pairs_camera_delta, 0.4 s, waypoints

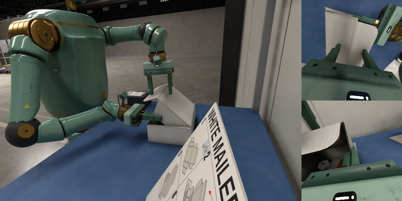R 31 64 645, 95 10 -29, -30 35 -89, 2. L 41 -36 692, 11 94 31, -95 1 31, 67. Base. Camera 377, -6 -94 -33

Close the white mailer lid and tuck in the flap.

R: position x=+1 y=-1 z=-1 rotation rx=+0.4 ry=-0.1 rz=+0.9 grip=-2 | L: position x=+15 y=+25 z=+5 rotation rx=-2.9 ry=+3.2 rz=-9.1 grip=-21 | base forward=+0 left=+0 turn_left=+0.0
